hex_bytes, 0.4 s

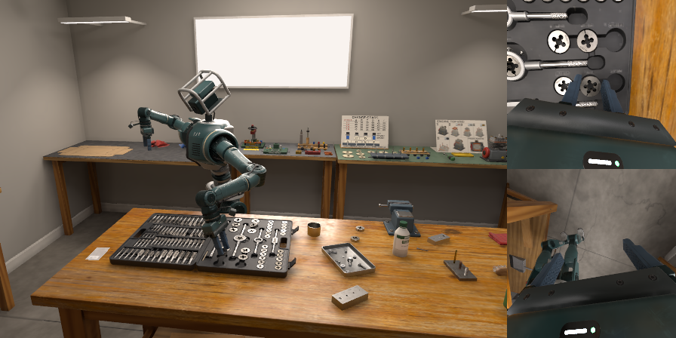R -654 516 2178, 0 100 -1, -45 1 89, 110. L -120 699 1245, 29 95 -12, -40 1 -92, 36. Base. Camera 756, 0 29 96, 100 1 0

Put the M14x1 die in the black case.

8008008008008008000007D7804847800800800C1D800800800
